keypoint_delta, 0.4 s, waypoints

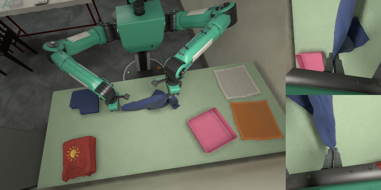R -191 745 248, 13 99 -9, 12 -10 -99, 3. L 110 661 287, 2 98 -19, -13 19 97, 4. Base. Camera 947, -6 91 40, 100 6 0

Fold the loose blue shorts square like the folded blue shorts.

R504527453491500503490502512 L504544448498501511500501502 B500500500
